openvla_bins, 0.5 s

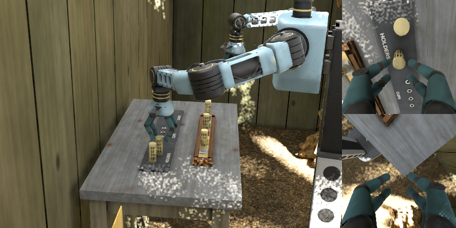R 284 -195 2134, -1 94 35, -66 -27 70, 34, tips 18 -25 131, 19 25 131, -19 25 131, -19 -26 131. L -35 76 1697, -1 94 35, -95 -12 28, 35, tips 18 26 131, 19 -26 131, -19 -26 131, -19 26 131. Base. Camera 734, 1 -94 -35

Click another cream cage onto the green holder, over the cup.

128 128 128 128 128 128 80 128 128 128 128 128 128 128 128 128 128 128 128 128 128 128 128 128 128 68 128 124 128 128 132 128 128 133 128 128 124 128 128 128 128
